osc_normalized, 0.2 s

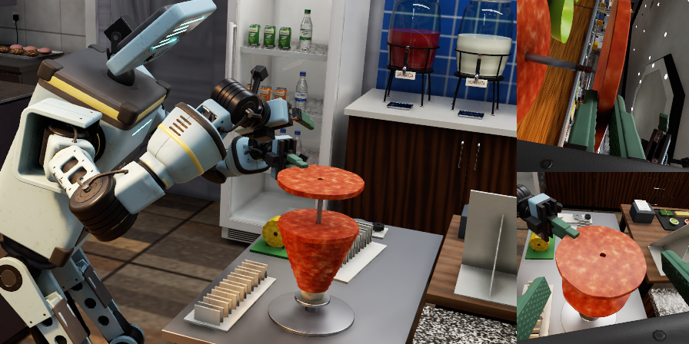R 539 -233 514, 40 81 -43, 90 -26 36, 110. L 575 -12 361, 56 -83 -2, 0 -2 100, 13. Base. Camera 641 -1656 869, -10 95 -30, 99 12 5

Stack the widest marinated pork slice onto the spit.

[0.000, 0.000, 0.000, 0.000, 0.000, 0.000, -1.00, 0.015, 0.001, -0.065, 0.000, 0.000, 0.000, 1.00, 0.000, 0.000, 0.000]
